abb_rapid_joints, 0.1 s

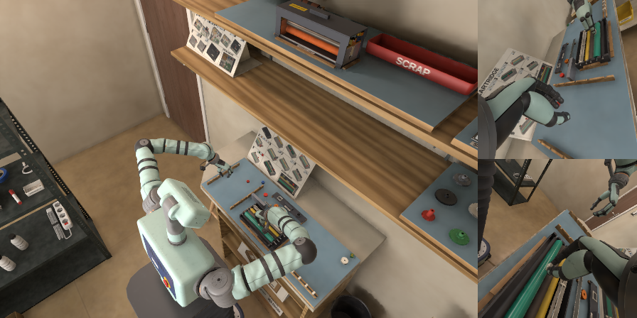R joints 103 45 -109 101 132 -28 -33, 443 -10 85, 0 -1 -100, 0 100 -1, 0, tips 13 32 105, 14 49 107, 5 37 54. L joints 65 94 -67 114 115 -45 -2, 466 301 151, 0 -1 -100, -71 71 -1, 18, tips 13 -24 105, 18 -55 105, 3 -54 105. Torso joints 247. Base. Camera -92 -564 1418, 40 53 -74, 78 -63 -3
T_ROB_R: MoveAbsJ [103.2,44.9,-108.9,101.2,132.3,-28.1,-32.5], vmax, fine, tool0;
T_ROB_R: g_MoveTo 0.0;
T_ROB_R: Set_thumb [12.7,32.1,104.9];
T_ROB_R: Set_index [14.0,48.7,106.5];
T_ROB_R: Set_middle [5.2,36.7,54.5];
T_ROB_L: MoveAbsJ [65.4,94.2,-66.9,114.5,114.9,-45.3,-2.0], vmax, fine, tool0;
T_ROB_L: g_MoveTo 18.0;
T_ROB_L: Set_thumb [12.8,-23.7,104.7];
T_ROB_L: Set_index [17.9,-54.6,104.9];
T_ROB_L: Set_middle [3.0,-54.1,105.1];
Set_torso [247.0];
Set_base [0.0,0.0,0.0];

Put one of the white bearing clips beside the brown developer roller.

T_ROB_R: MoveAbsJ [104.4,36.0,-108.2,94.1,133.3,-27.5,-29.8], vmax, fine, tool0;
T_ROB_R: g_MoveTo 0.3;
T_ROB_R: Set_thumb [13.9,42.4,102.0];
T_ROB_R: Set_index [15.3,37.8,103.1];
T_ROB_R: Set_middle [5.1,36.7,54.3];
T_ROB_L: MoveAbsJ [65.3,94.0,-66.9,114.4,114.9,-45.1,-2.2], vmax, fine, tool0;
T_ROB_L: g_MoveTo 17.9;
T_ROB_L: Set_thumb [12.7,-23.1,104.5];
T_ROB_L: Set_middle [3.0,-54.6,104.3];
Set_torso [247.8];
Set_base [0.0,-0.1,0.0];
